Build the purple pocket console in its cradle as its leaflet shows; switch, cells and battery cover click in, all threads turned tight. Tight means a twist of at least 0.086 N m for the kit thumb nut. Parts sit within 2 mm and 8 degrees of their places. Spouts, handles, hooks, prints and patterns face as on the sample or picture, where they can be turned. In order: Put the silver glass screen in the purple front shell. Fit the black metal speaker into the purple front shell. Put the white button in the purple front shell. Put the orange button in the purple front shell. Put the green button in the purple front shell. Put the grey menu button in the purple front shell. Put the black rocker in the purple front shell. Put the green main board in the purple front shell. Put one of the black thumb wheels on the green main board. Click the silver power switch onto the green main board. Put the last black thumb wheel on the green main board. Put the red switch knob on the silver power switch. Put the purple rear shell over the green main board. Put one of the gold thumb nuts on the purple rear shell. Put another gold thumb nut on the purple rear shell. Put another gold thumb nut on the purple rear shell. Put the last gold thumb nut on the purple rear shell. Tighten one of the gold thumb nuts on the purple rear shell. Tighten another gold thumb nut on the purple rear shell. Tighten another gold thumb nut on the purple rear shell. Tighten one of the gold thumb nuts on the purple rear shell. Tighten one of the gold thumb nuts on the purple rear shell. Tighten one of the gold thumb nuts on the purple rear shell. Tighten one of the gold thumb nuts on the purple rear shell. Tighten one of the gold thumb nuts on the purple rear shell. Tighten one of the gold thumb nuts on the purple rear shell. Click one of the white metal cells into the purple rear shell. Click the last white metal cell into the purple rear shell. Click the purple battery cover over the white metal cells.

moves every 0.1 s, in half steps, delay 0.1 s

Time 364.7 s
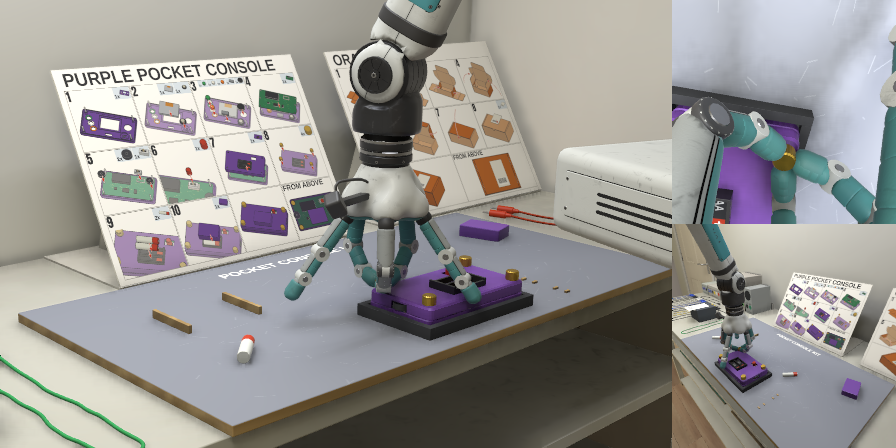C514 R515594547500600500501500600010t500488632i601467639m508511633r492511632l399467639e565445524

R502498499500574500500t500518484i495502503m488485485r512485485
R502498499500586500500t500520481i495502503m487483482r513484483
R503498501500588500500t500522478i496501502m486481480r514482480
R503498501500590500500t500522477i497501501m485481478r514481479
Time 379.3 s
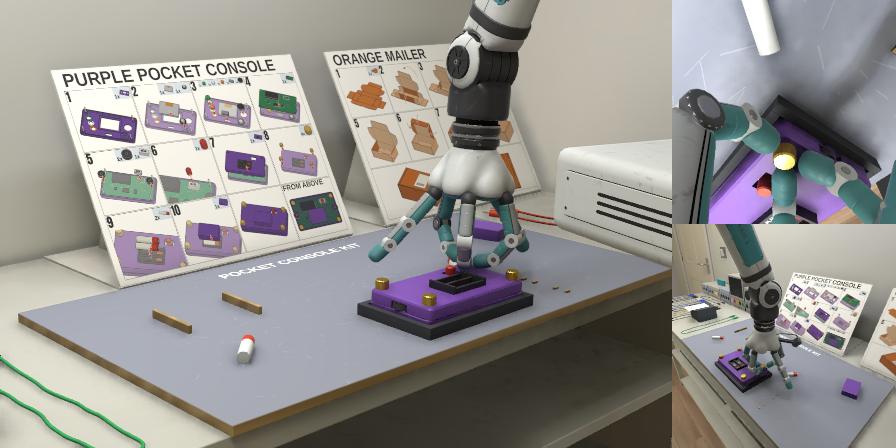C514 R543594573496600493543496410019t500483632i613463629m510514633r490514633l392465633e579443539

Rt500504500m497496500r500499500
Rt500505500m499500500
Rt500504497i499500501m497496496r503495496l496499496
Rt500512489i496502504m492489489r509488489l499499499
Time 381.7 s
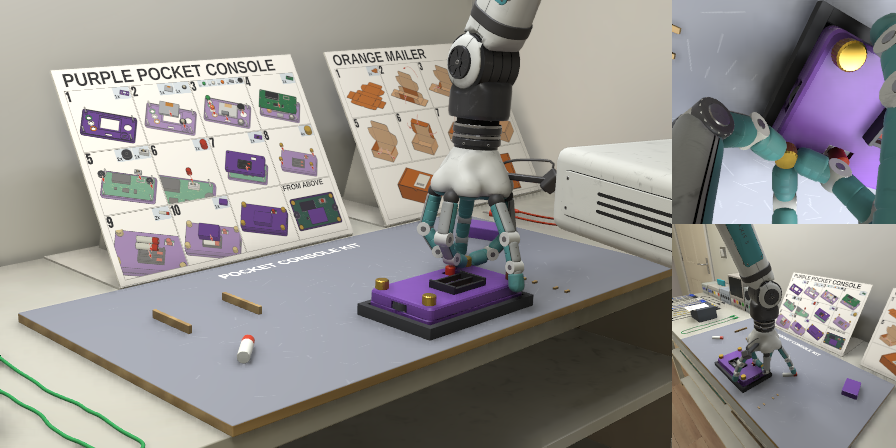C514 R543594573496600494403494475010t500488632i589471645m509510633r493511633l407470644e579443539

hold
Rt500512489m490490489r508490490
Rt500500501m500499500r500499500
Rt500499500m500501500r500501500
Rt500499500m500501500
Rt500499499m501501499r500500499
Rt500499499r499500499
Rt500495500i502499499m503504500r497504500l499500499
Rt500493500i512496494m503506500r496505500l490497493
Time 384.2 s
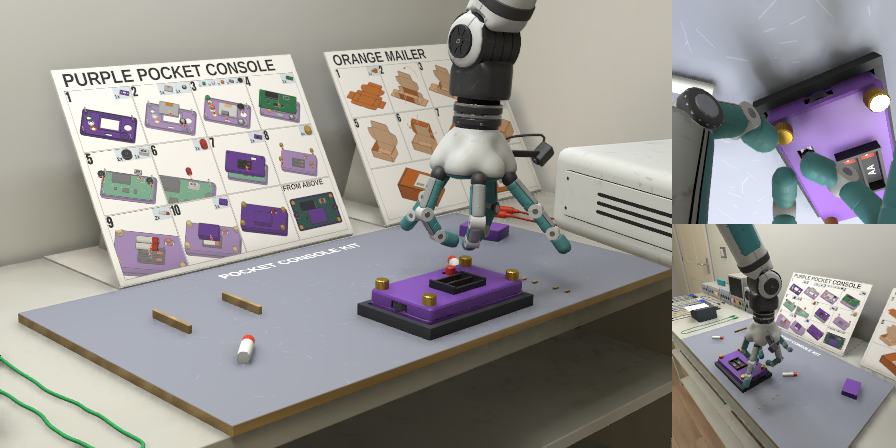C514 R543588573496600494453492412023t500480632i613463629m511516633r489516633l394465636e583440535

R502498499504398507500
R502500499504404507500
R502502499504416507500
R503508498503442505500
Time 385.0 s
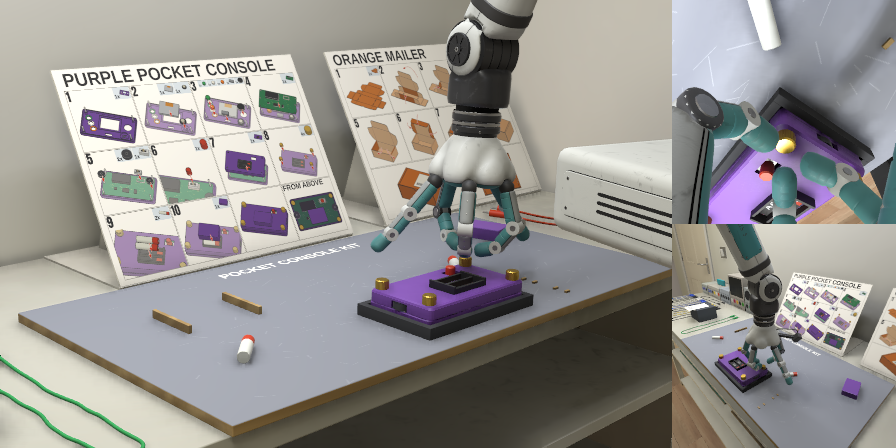C514 R543590573496600493544496410023t500480632i613463629m511516633r489516633l394465636e581441536

hold
R503506498
R503514498
R502518499
R502514499
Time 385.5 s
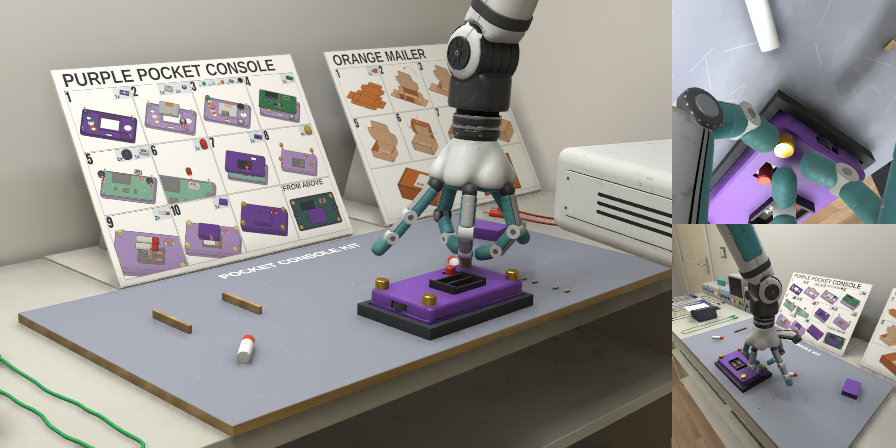C514 R543592573496600493544496410023t500480632i613463629m511516633r489516633l394465636e580442538

R502508499
hold
hold
hold
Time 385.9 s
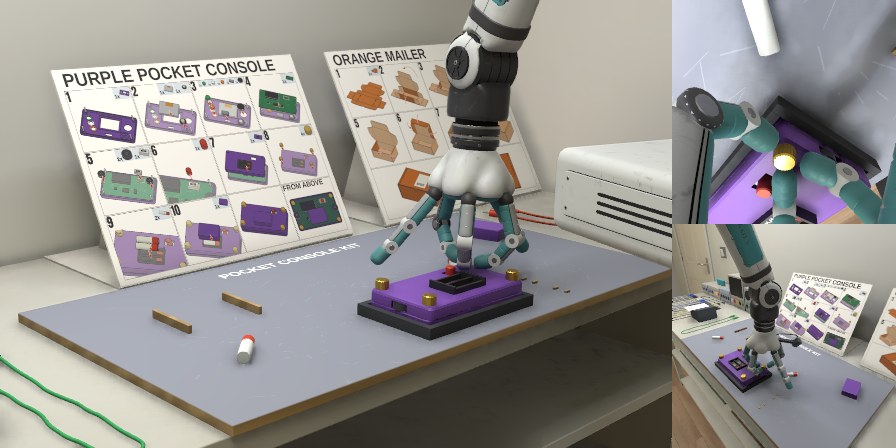C514 R543594573496600493544496410023t500480632i613463629m511516633r489516633l395465636e579443539

Rt500503500m498497500r502497500l493498493
Rt500505500m497496500r503495500
Rm497495500
Rt500505500m497495499r503495499
Rt500505500m497495499r500499499
Rt500503500m500500499
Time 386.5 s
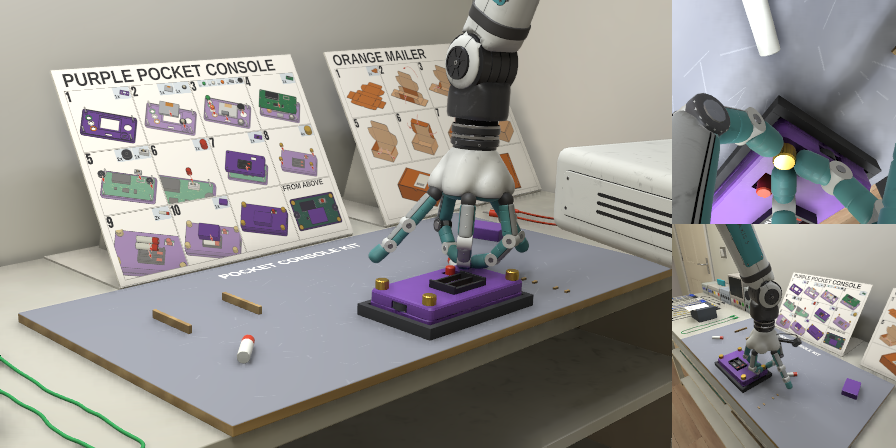C514 R543594573496600493544496410014t500485632i613463629m509512633r491512633l392465633e579443539

Rt500508493i498501502m495493493r506492493l497499497
Rt500515485i494502505m490487486r511486486l500501500
R503498498t500516484m489485485r512485485l503501503
R504496500500502500500i494502505m489485486r511486486l505502504
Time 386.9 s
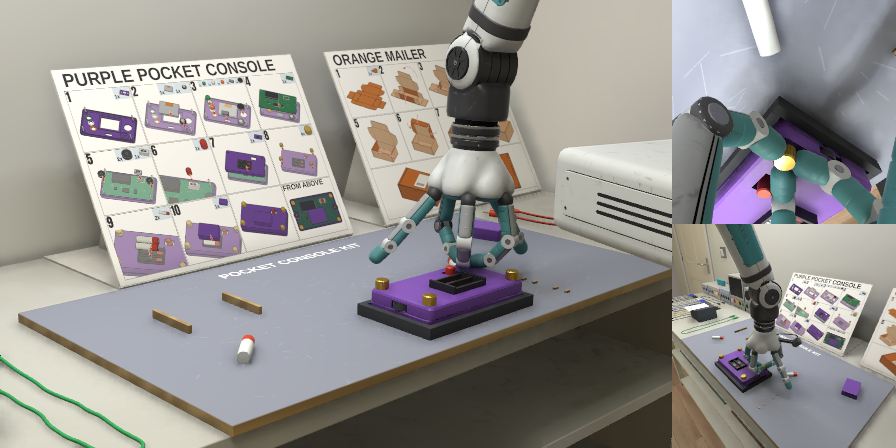C514 R542594573496600493544496410010t500488632i611464631m508511632r492511632l393465634e579443539

R504496500500508500500i494502505r511486487l504501503
R504496500500514500500t500517484i494502505m488485485r512485485l504501503
R504496500497532499500t500519481i494502504m487483483r513484483l504501503
R504498500496562498500t500521478i494502504m486482480r514482480
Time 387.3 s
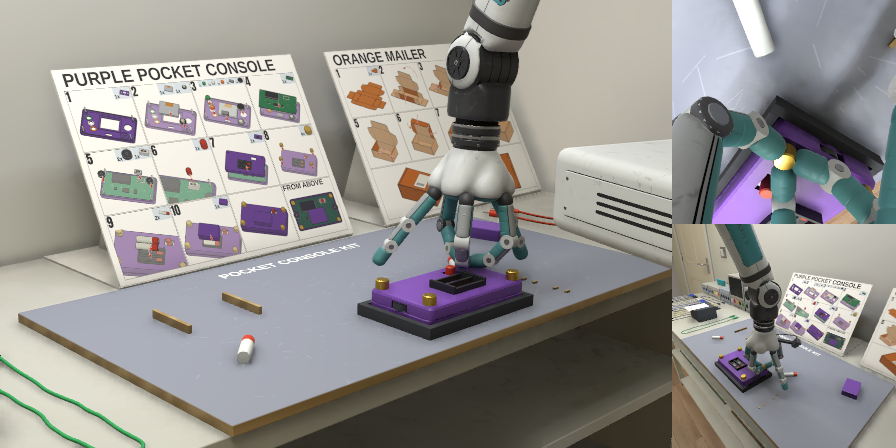C514 R543594573496600494536496407010t500488632i603467638m508511632r492511632l398467639e579443539

R504498500497582495500t500522477i494502504m485481479r514481479l501500501
R504498500496590493500i493502504
R504498500496592493500m484482478
R506498499496590493500
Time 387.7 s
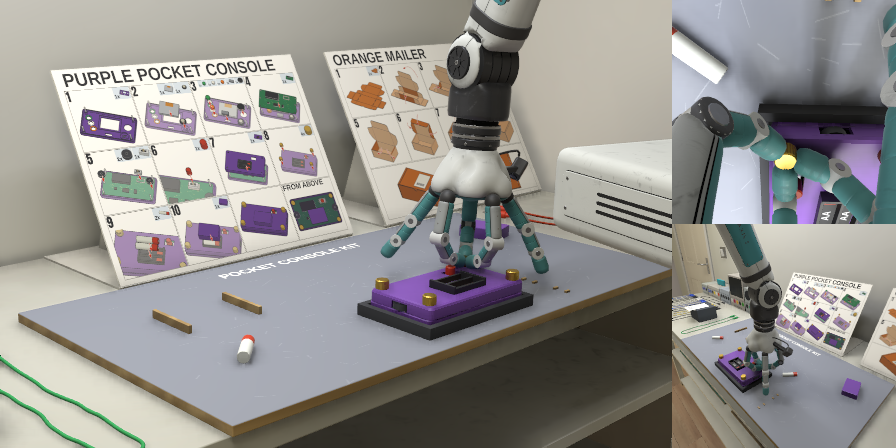C514 R542594573495600494486493401010t500488632i596469642m509510633r493511633l401468640e579443539

R506498499494590494500i497501502
R506498499494590494500
R505498497496590493500
R505498497496590493500
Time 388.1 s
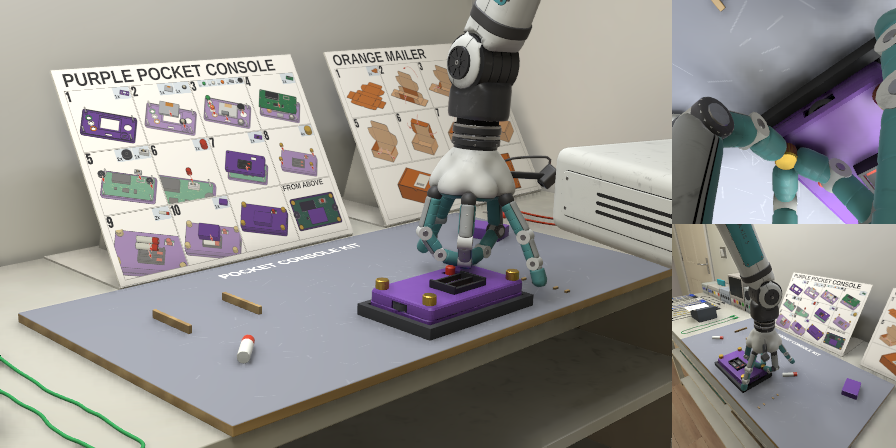C514 R543594573496600494422493438010t500488632i592470644m509511633r493511633l401468641e579443539

R505498497495570496500i501500499m483482477
R505498497497536499500
hold
Ri498500500r513481480
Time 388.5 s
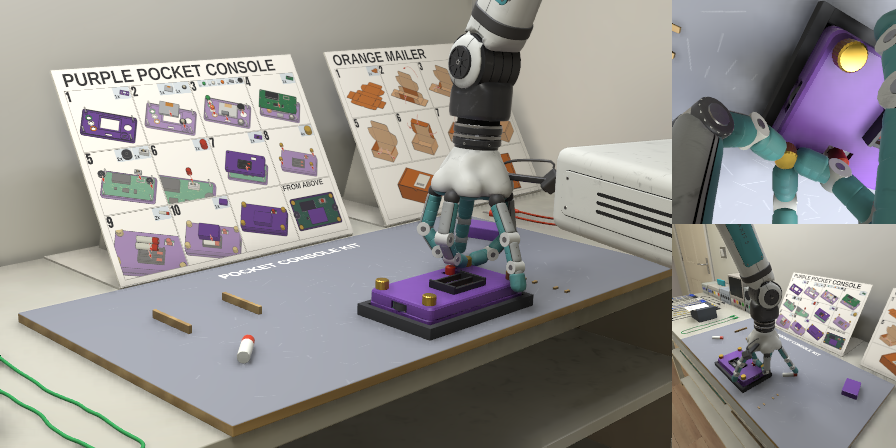C514 R543594573495600493404493474010t500488632i592470644m509510633r493511633l401468641e580443539

hold
Rt500512489i499500500m490490490r507490491l499500500
Rt500500499i502500500m500499500r500499500
Rt500499500m500501500r500501500
Rt500499500m501501500r500501500
Rt500499500r500500499l501500501
Rt500499500m501501499r500500499
Rt500495500i501499499m503504499r497503499l500499500
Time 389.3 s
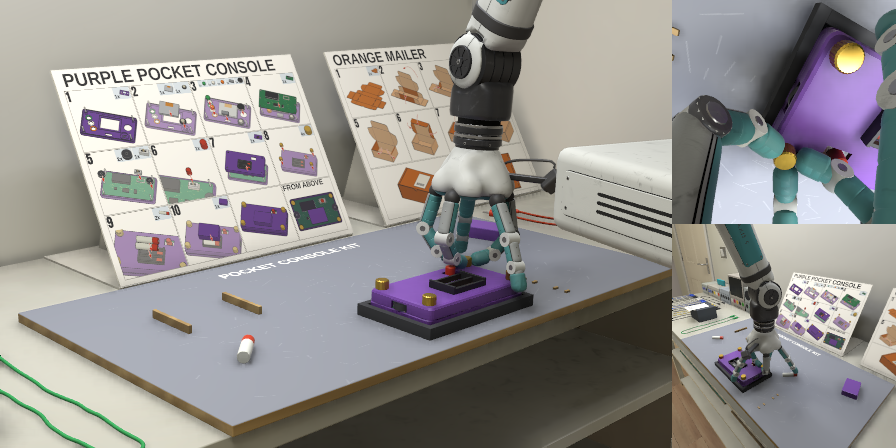C514 R543594573495600493404494474014t500486632i592470644m510512634r492513633l401468640e580443539

Rt500495500i510497494m503505499r496504499l493498495
Ri512496492m501503500r496504499l490497493
Rt500498500i512496492r498501500l493498494
Ri510497492m499501500l494498495
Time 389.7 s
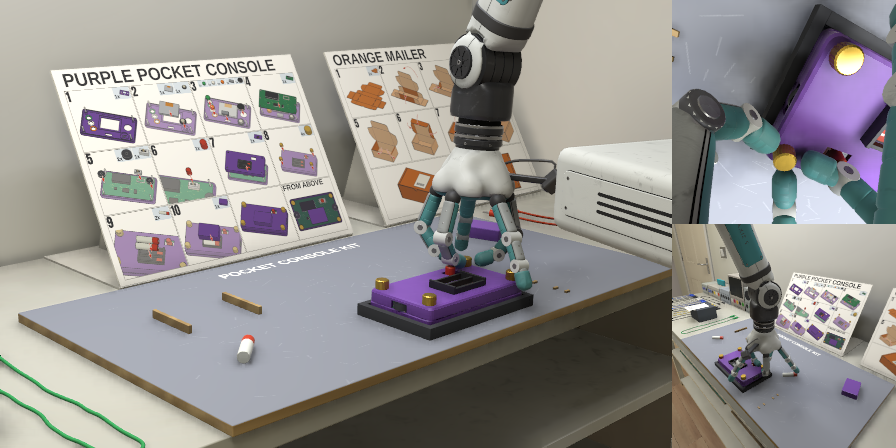C514 R543594573495600493404494474023t500481633i601467639m512515632r488517632l395466636e580443539

Ri509497492m499501500r501499500l493498494
Ri507498494m499501500
hold
R503496501
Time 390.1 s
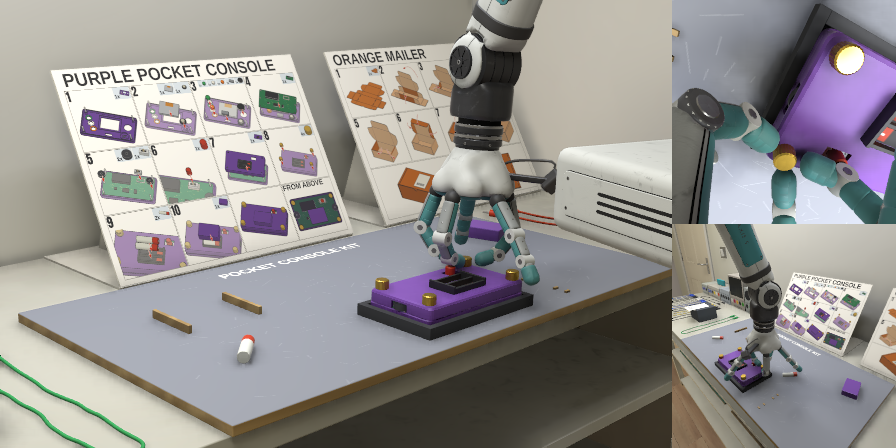C514 R543594573495600493404494474023t500481632i611464630m511516632r489516632l389464630e580443539

R503490501
R502480499500496500500
R502468499500488500500
R502468499501468502500
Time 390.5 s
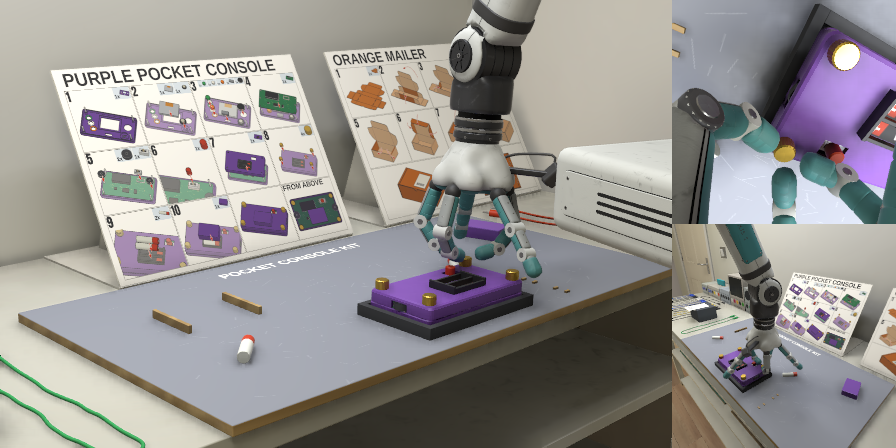C514 R543591573495600493404494472023t500481632i612464630m511516632r489516632l388464630e581442538

R502480499503444505500
R502492499503422505500
R503498501504408507500
R503500501504408507500
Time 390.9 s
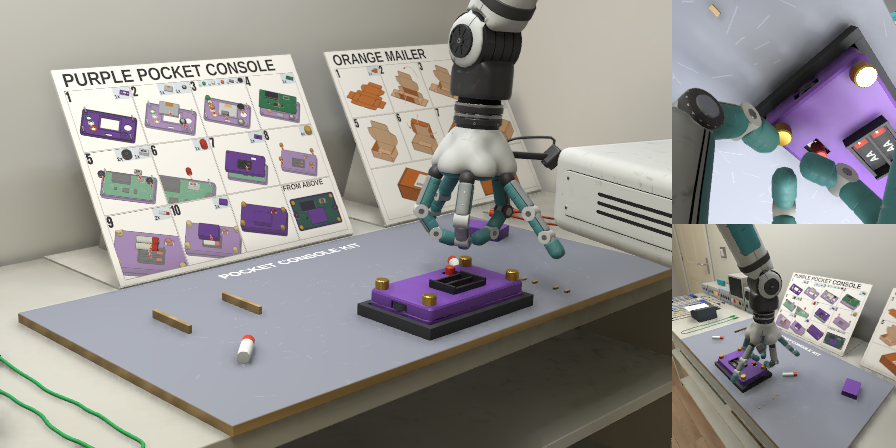C514 R543588573496600493427492432023t500481632i612464630m511516632r489516632l388464630e583440535

R504500500503420505500
R503504498503440505500
R502512499502464503500
R502512499501484502500
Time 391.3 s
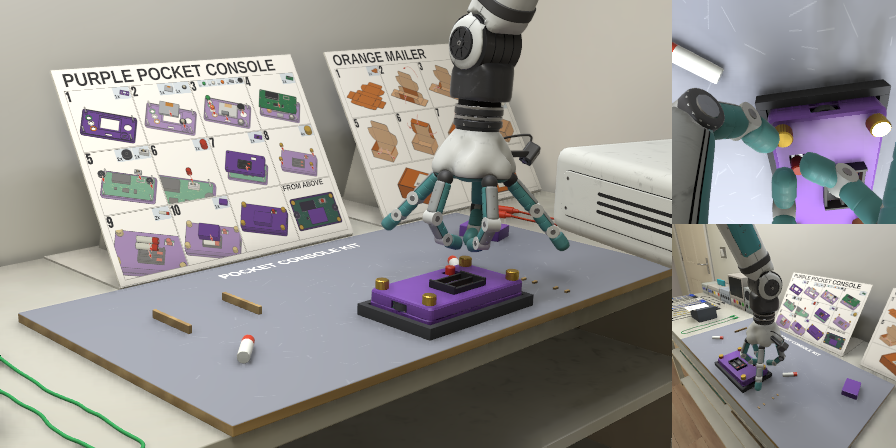C514 R543588573495600493469492405023t500481632i612464630m511516632r489516632l388464630e583440536

hold
hold
hold
hold
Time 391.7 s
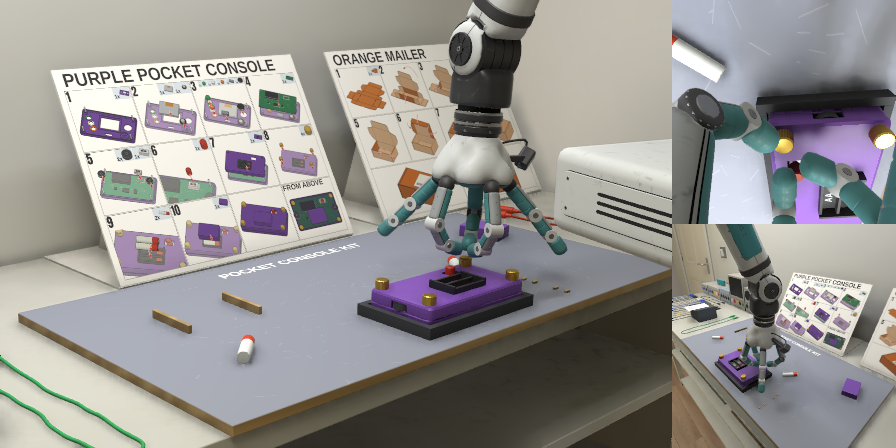C514 R543590573495600493476492403023t500481632i612464630m511516632r489516632l388464630e582441537

R503508501
R503516501502500499500
R503518501
R502512499
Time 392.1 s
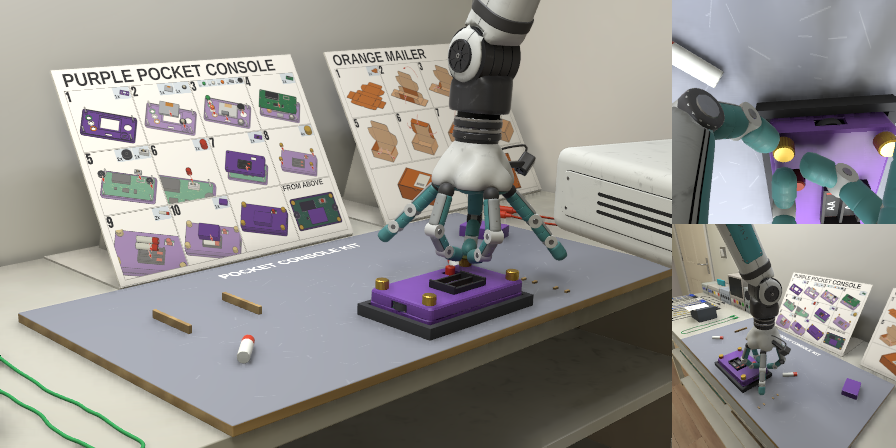C514 R543593573496600494476493403023t500481632i612464630m511516632r489516632l388464630e580442538

R503506498
hold
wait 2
Rt500503500m498497500r502498500
Rt500505500m498496500r502496500
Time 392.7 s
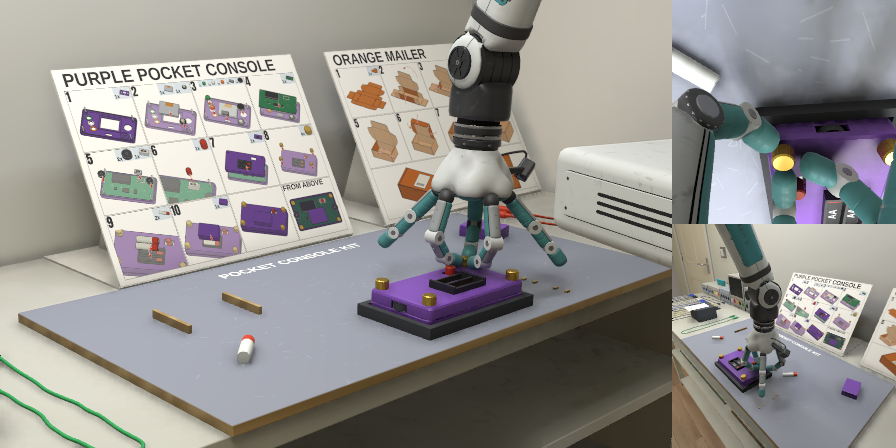C514 R543594573496600494476493403023t500481632i612464630m511516632r489516632l388464630e579443539

Rm498496500r502496500
Rt500505500m497496500r503496500
Rt500505500m497496500r500501500
Rt500503500m498498500r500501500
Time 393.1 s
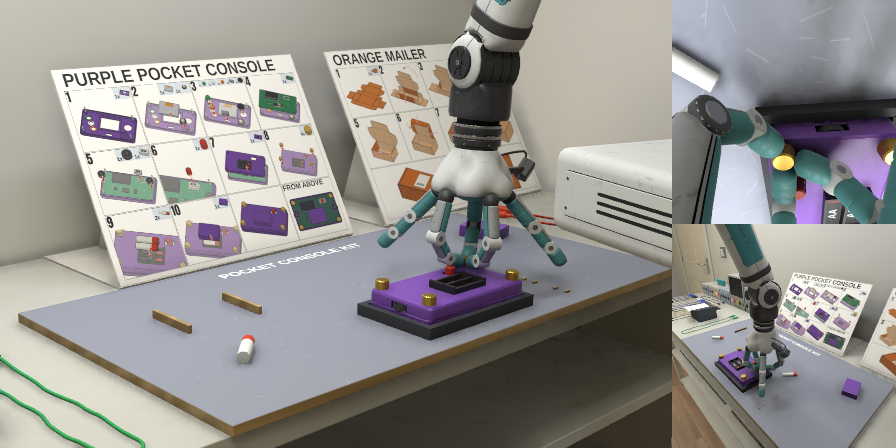C514 R543594573496600494476493403014t500486633i612464630m509512633r490513633l388464630e579443539

Rt500508493i498500502m495493493r506492493l501500500
Rt500515485i495501505m491487486r510485486l503501503
Rt500516484i494502505m490486485r511484486l506502505
R502498499500502500500t500517485i494502505l506502505
R502496499498508501500i494502505m490486487r509484487l506502505
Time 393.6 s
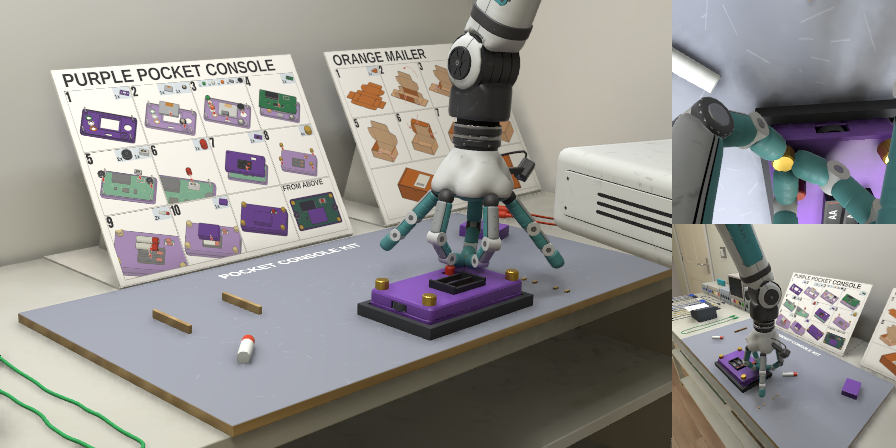C514 R543594573496600494476493403011t500488632i609465633m508511632r492513632l392465634e579443539

R502496499497514499500i494502505l506502505
R503498501498532497500i494502505
R503498501498560497500
R503498501495580496500
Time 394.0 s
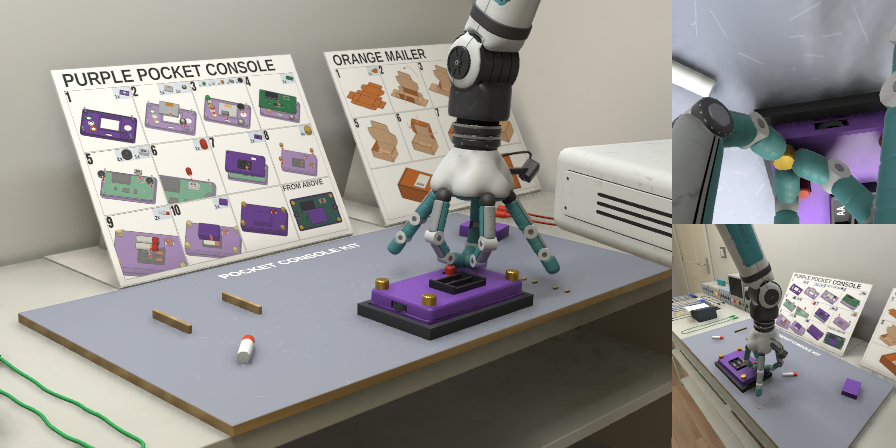C514 R543594573496600494463493407011t500488632i602467639m509510632r493513632l399467639e579443539

R503498501495586496500t500519481m487486484r508482484
R503498501497586495500t500521479m486484482r509480482
R504498500497586495500t500523476m485482479r510478480
R504498500495568496500r509478480
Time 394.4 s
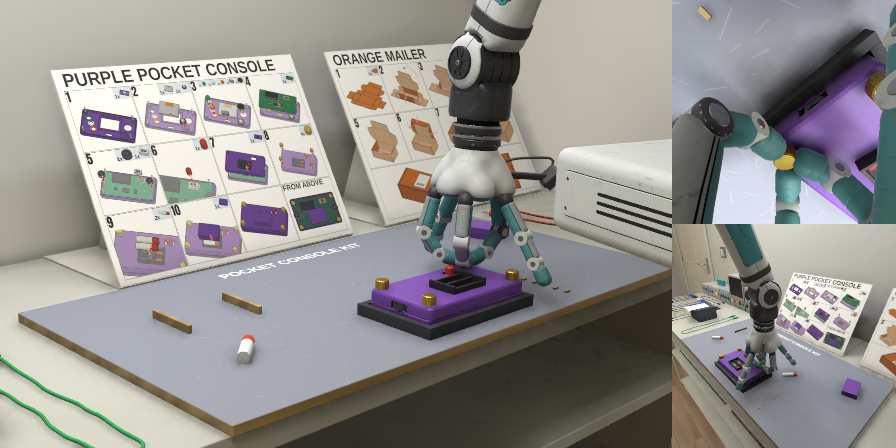C514 R543594573496600494416493446010t500488632i600468640m509510632r494513632l400467640e579443539

R504498500496534498500m484483479
hold
hold
Rt500518482m487486484r506482485
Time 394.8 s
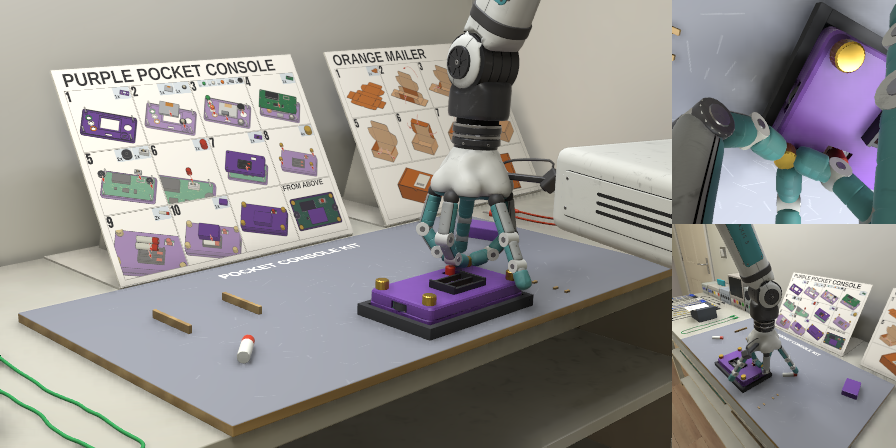C514 R543594573496600493403494474010t500488633i600468640m510509633r495513632l400467640e579443539

Rt500507495m495495496r502493496
Rt500499500m500500501r500500501
Rm500501500r500501500
Rt500499500m500501499r500501499
Rt500499500m500501499r499500499
R502500499t500497500m501502499r498501499
Rt500494500i504499497m502505499r495503500l496499497
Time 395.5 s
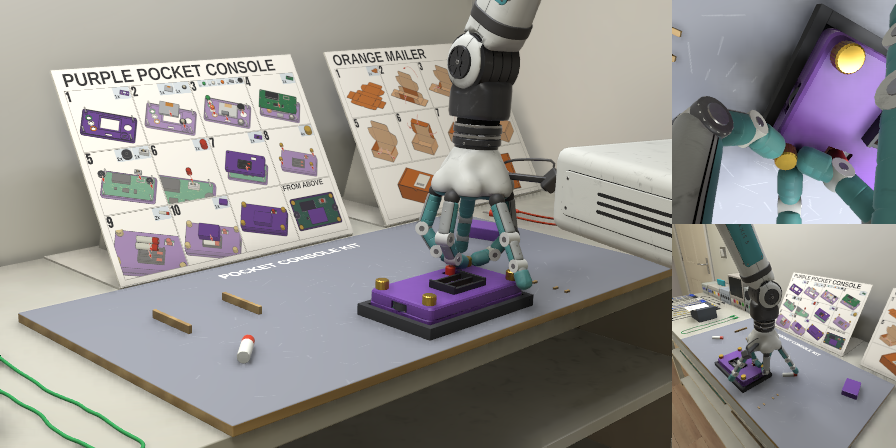C514 R543594573496600493403494474014t500487633i600468640m512511633r494515633l400467640e580443539

Ri506498495m502506499r494503500l493498495
Ri506498495m501505500r496501500l490497492
Ri508497494m500503501r498499500l493498494
Ri508497493m499502501l494498495
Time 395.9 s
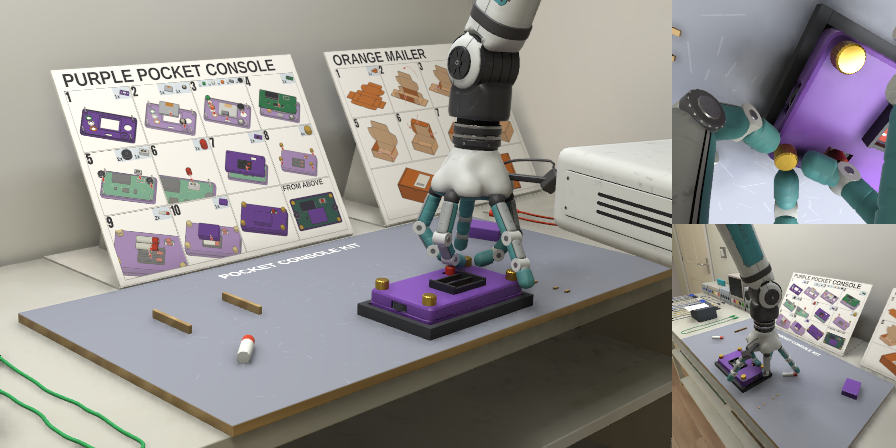C514 R543594573496600493404494474024t500481633i604466637m513516632r489518632l395466636e579443539

Rl496498496
Ri504499496l496499497
R503498501
R503490501l499500499
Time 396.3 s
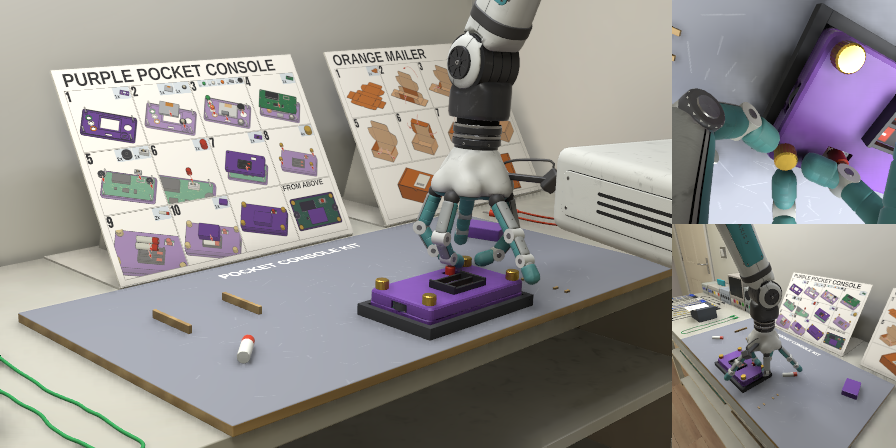C514 R543594573496600493404494474024t500481633i611464630m512517632r488516632l388464630e579443539

R503482498501498502500m500500501
R507474493501488502500m500499500l498499498
R513468487503472501500
R521478477506444501500
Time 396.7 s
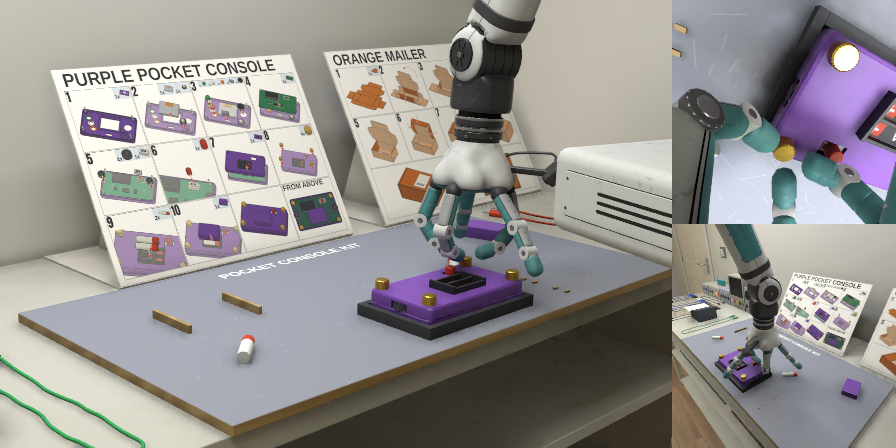C514 R543591572496600494405494471024t500481633i612464629m512517633r488516632l389464631e581441537

R529490468508416502500m500499500l499500499
R536496463507400500500
R538498459507394500500
R536500463506400499500
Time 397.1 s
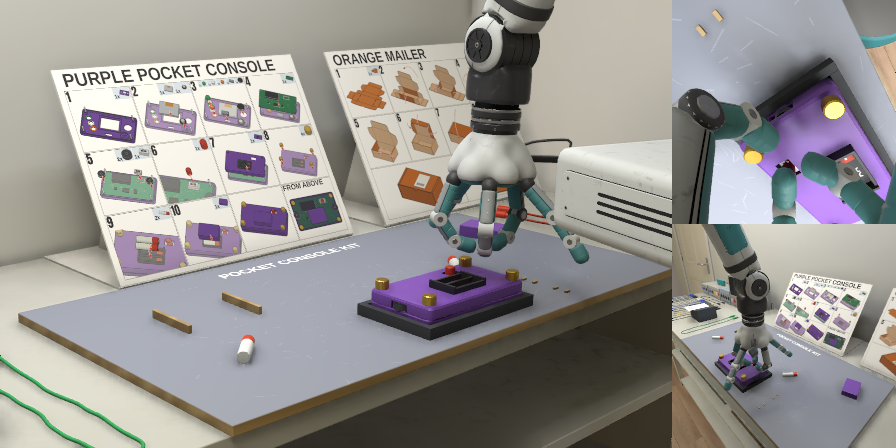C514 R549588566498600497435496424024t500481633i612464629m512516633r488516632l387464629e585437531

R532502468506416499500
R521508477503444498500
R511512488502470499500
R505510497500488500500
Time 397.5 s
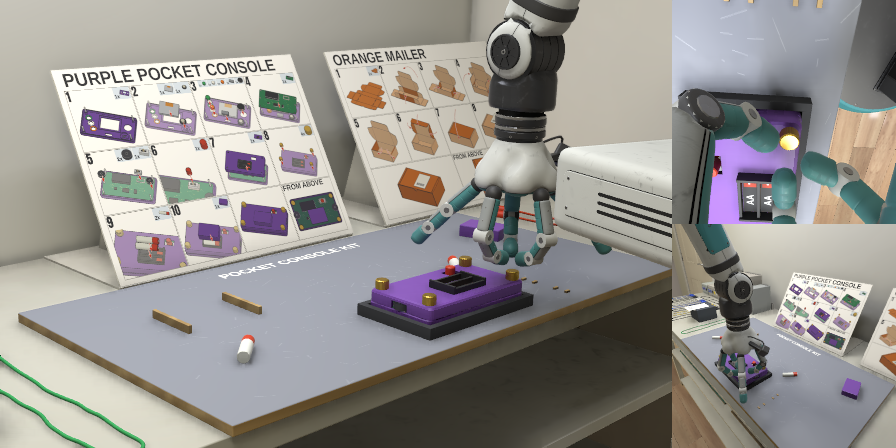C514 R555589560500600500491500400023t500481633i612464629m512516633r488516632l387464629e587435527

R503502501
hold
hold
R502508499
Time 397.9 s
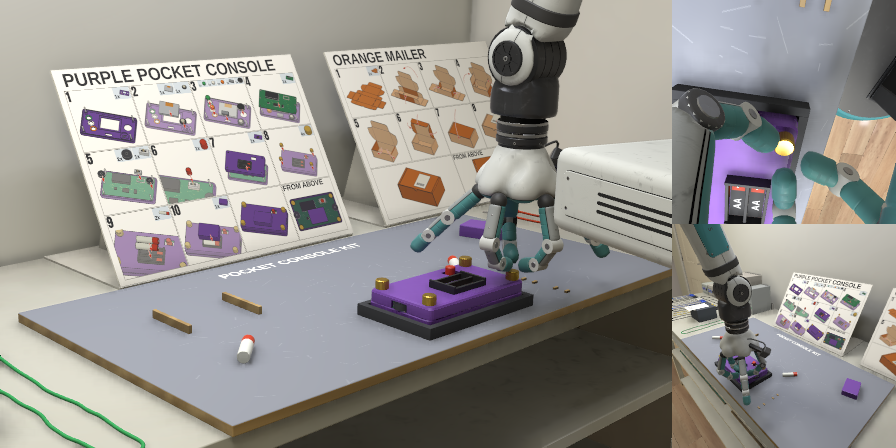C514 R555590559500600500497500400023t500481633i612464629m512516633r488516632l387464629e587436528

R502516499
R502518499
R503514501
hold
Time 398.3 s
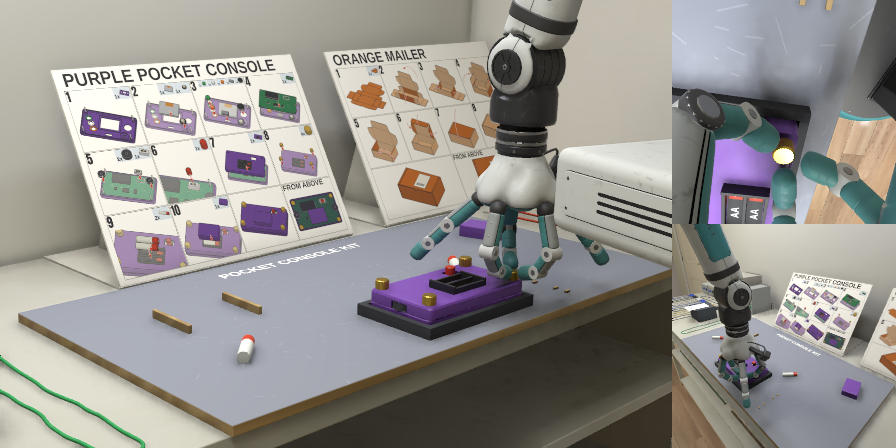C514 R555593559500600500497500400023t500481633i612464629m512516633r488516632l387464629e584437530

hold
R502498499
hold
Rt500502500m499499500r501499500
Rt500505500m497496500r503496500
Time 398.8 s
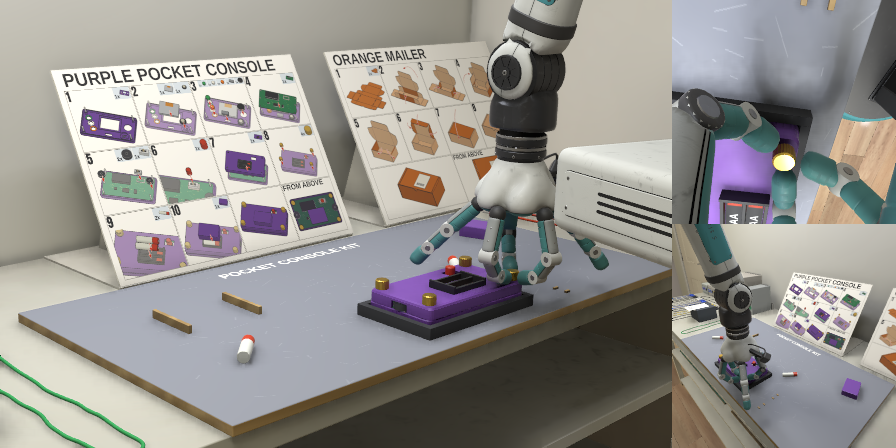C514 R555594559500600500497500400023t500481633i612464629m512516633r488516632l387464629e584438531

Rt500505500
Rt500505500m497496500r503496500
Rt500505500m497496500r503496500
Rt500501500m497496500r503496500
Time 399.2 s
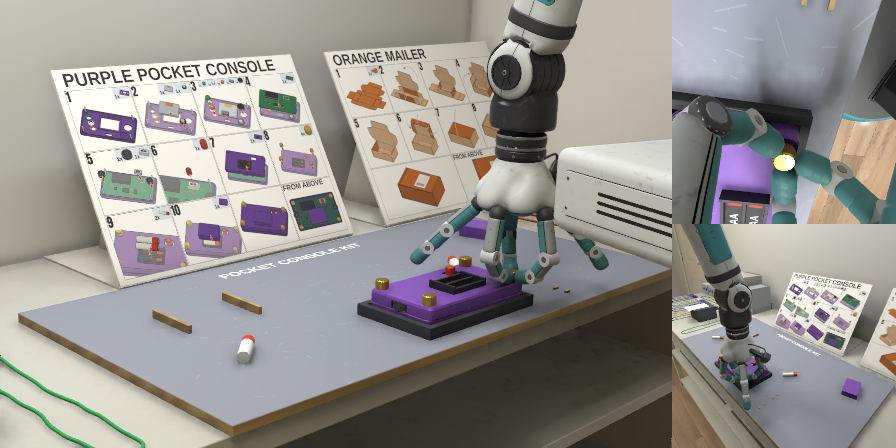C514 R555594559500600500497500400013t500486633i612464629m509512633r491513633l387464629e584438531

Rt500505496i500500501m497496496r502496496l501500501
Rt500514487i498501502m492489488r508489488l504501504
Rt500522478i495502505m488483481r512484481l506502505
Rt500523476i494502505m487482479r513482480l506502506
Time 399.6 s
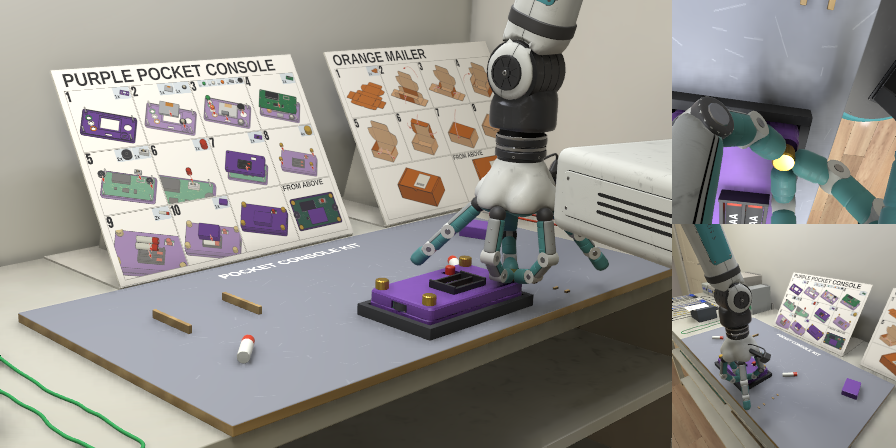C514 R555594559500600500497500400010t500488632i612464630m508511632r492511632l389464631e584438531

Rt500523477i494502505m486482480r514482480l506502505
R502498499500502500500i494502505l506502505
R502498499500504500500i494502505l506502505
R502498499500510500500i494502504l506502504
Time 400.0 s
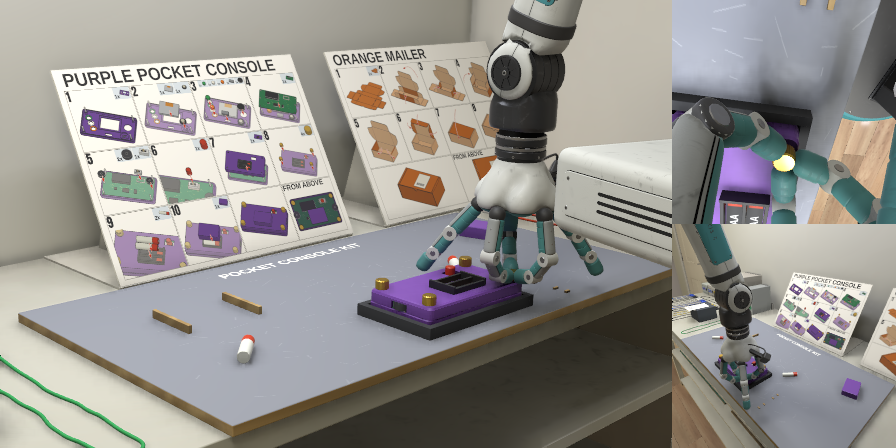C514 R555594559500600500496500400010t500488632i605466636m508511632r492511632l396466637e584438531

R502498499500520500500i494502504m486481479l503501502
R504498500500548500500i493502504l502500501
R504498500500574500500i493502504l503501502
R503498498500586500500
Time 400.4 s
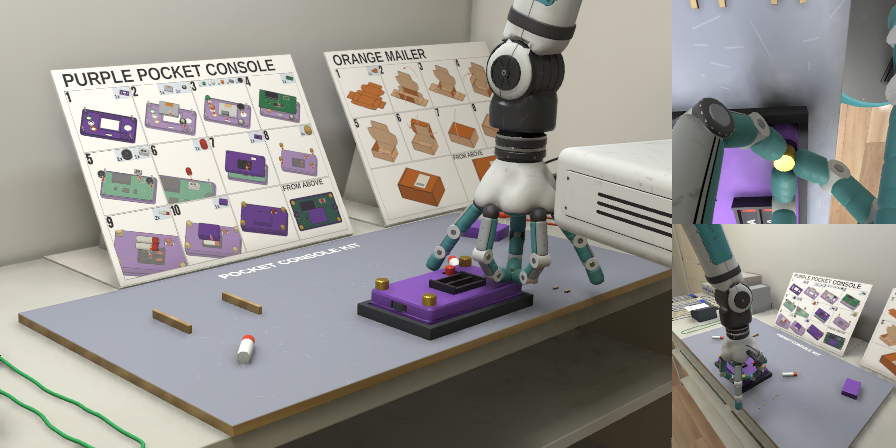C514 R555594559500600500470500405010t500488632i597469641m508511632r492511632l401468640e584438531

R503498498500588500500i494502503l503501502
R503498498500588500500
R503498498500588500500
R503498498500588500500
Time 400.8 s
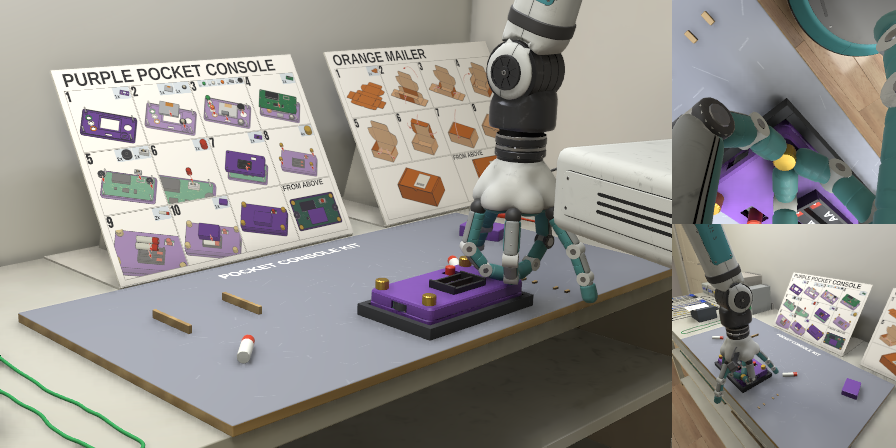C514 R555594559500600500418500443010t500488633i591471644m509511633r493511632l404469642e584438531

R503498498500588500500
R503498498500588500500
R503500498500588500500t500523476i498500501m482482478r510481480l501500500
R503500498500588500500
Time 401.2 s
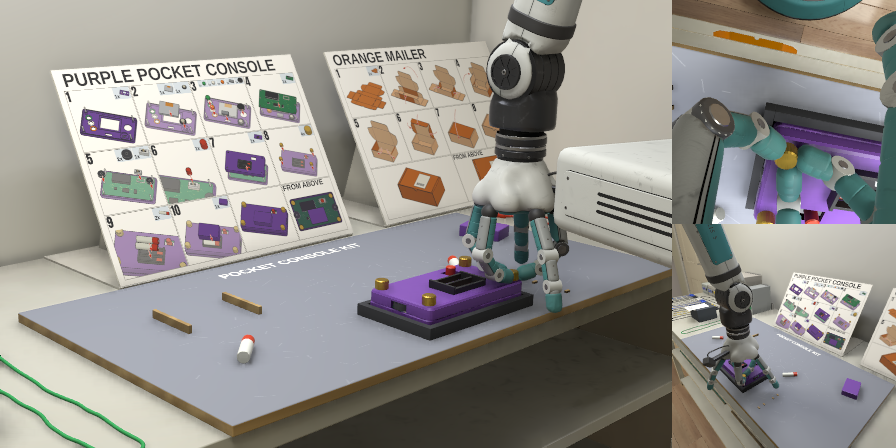C514 R555594559500600500400500504011t500488633i590471644m512509633r496513632l404469642e584438531

R503500498500590500500m479485478r507478480l501500500
R503498498500590500500r507477479l503501501
R502498499500582500500m478487478r506476479l504501502
R502498499500552500500
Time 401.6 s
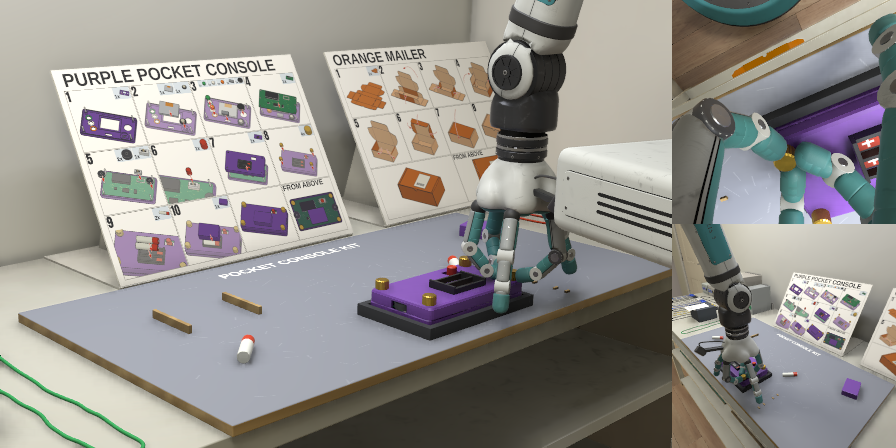C514 R556594559500600500423500564011t500489632i589471645m513506632r497515633l407469643e584438531

Rt501522477m477489479r505475478l504501502
Rt501521478m479491481r505475479l503501501
Rt501518482i499501501m480494484r502476482l503501501
Rt501519480i499501500m479493483r503475480
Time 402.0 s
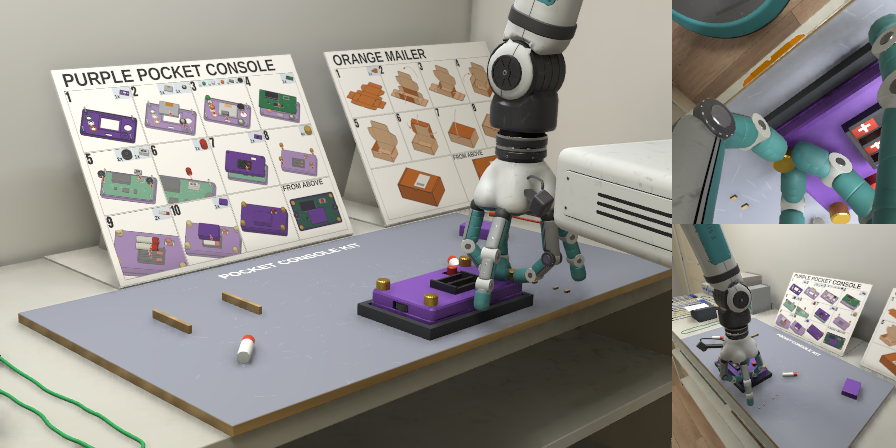C514 R555594559500600500434500575010t500489632i589471645m512505632r497516633l411471645e584438530

Rt501517483m483492485r505478482
Rt500507494i501500500m494497495r503491494
R504498502t500499500m501500500r501500500l499500500
Ri501499500m501501500r500501500
